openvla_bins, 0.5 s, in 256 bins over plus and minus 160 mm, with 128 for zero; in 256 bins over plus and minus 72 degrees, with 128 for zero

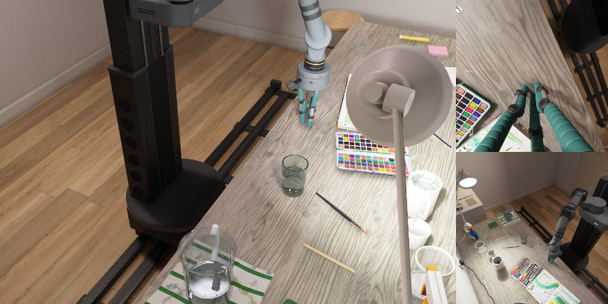R 265 -108 1594, 0 78 62, -97 -16 20, 18. Base. Camera 1674, 0 -78 -62

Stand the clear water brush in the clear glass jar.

120 115 79 117 127 130 35 128 128 128
